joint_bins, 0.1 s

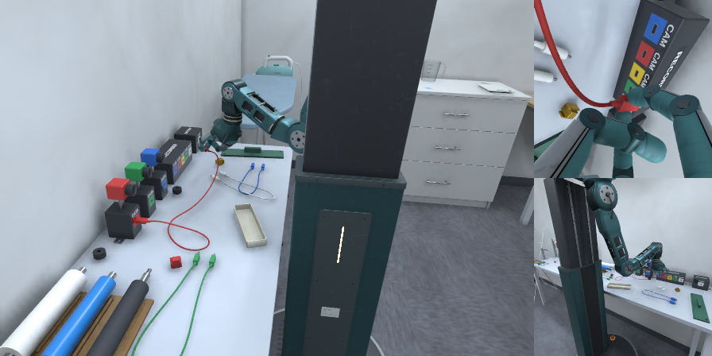R joints -65 12 105 1 -113 -4, 269 424 113, 25 65 -71, 26 66 70, 25, tips 0 30 107, 13 7 151, -15 9 152. Torso joints 730. Base. Camera -884 119 596, 89 7 -45, 10 -99 4

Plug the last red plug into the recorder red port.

130 140 108 125 128 110 16 128 128 128 128 128 128 128 128 128 128 128 128 128
